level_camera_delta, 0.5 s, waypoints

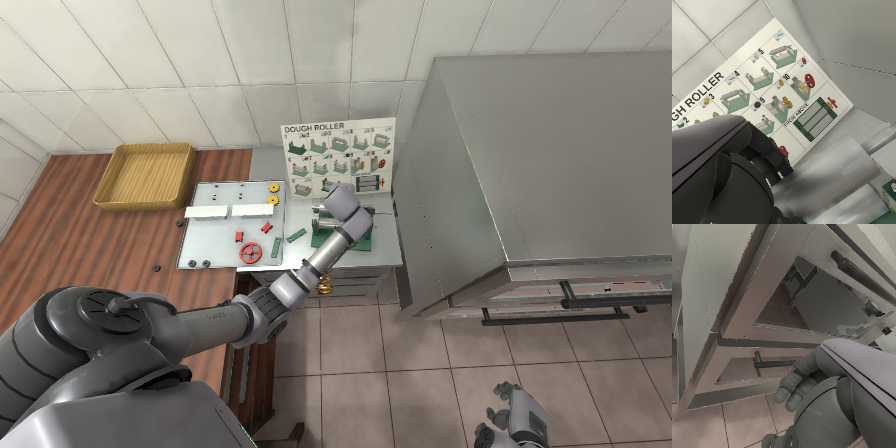R 368 721 -94, 0 100 0, 68 0 73, 31, tips 15 24 124, 23 70 125, 5 71 126, -13 70 122, -33 71 109. L 37 753 447, 0 100 0, -9 0 -100, 37, tips 14 -16 124, 22 -67 126, 5 -67 125, -12 -43 55, -28 -40 51. Base. Head 43 63. Camera 939, 0 89 45, 100 0 0

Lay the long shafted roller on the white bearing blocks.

R500500501500500500501t500500500i500500500m500500500r500500500l500501500 L494519504500499500485t506448478i498528489m500525487r500501500l500500500 B500500500
